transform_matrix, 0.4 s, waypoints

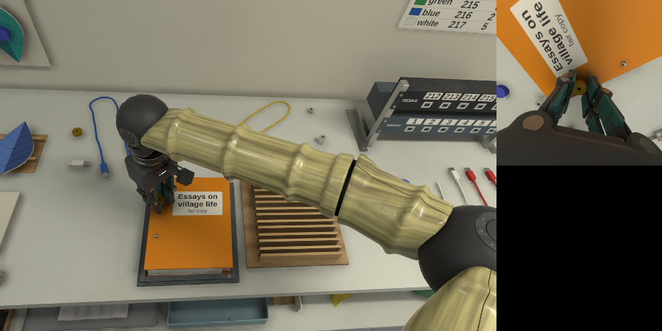R 538 261 878, 0 0 -100, -100 7 0, 21. Camera 306 -67 1522, 53 29 -80, 60 -79 11
matrix: -0.070 -0.998 -0.004 0.538 -0.998 0.070 0.002 0.261 -0.002 0.004 -1.000 0.878; gripper: 0.021

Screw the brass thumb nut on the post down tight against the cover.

matrix: -0.509 -0.861 0.001 0.539 -0.861 0.509 -0.004 0.260 0.003 -0.003 -1.000 0.879; gripper: 0.000
